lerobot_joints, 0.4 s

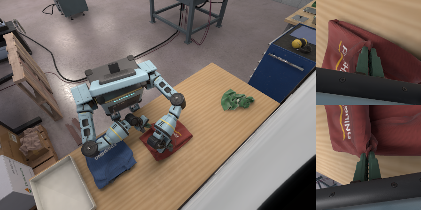R joints 99 18 -89 125 -121 64 -84, 325 96 107, 7 57 -82, 26 -80 -53, 4. L joints 119 13 -109 82 79 -103 82, 545 157 98, 7 57 -82, 26 -80 -54, 4. Torso joints 417. Base. Camera 921 -119 1207, -54 27 -80, 48 88 -3
{"right_j1.pos": 98.8, "right_j2.pos": 17.6, "right_j3.pos": -89.3, "right_j4.pos": 125.5, "right_j5.pos": -120.6, "right_j6.pos": 63.9, "right_j7.pos": -84.2, "right_grip.pos": 4, "left_j1.pos": 118.9, "left_j2.pos": 12.9, "left_j3.pos": -109.2, "left_j4.pos": 82.0, "left_j5.pos": 79.3, "left_j6.pos": -103.2, "left_j7.pos": 82.2, "left_grip.pos": 4, "t1.pos": 417.1, "forward.pos": 0.0, "left.pos": 0.0, "turn_left.pos": 0.0}

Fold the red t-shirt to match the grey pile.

{"right_j1.pos": 92.7, "right_j2.pos": 30.9, "right_j3.pos": -90.6, "right_j4.pos": 129.1, "right_j5.pos": -123.2, "right_j6.pos": 50.8, "right_j7.pos": -94.0, "right_grip.pos": 3, "left_j1.pos": 115.6, "left_j2.pos": -0.6, "left_j3.pos": -113.9, "left_j4.pos": 65.2, "left_j5.pos": 80.6, "left_j6.pos": -106.7, "left_j7.pos": 79.5, "left_grip.pos": 2, "t1.pos": 418.5, "forward.pos": 0.0, "left.pos": 0.0, "turn_left.pos": 0.0}
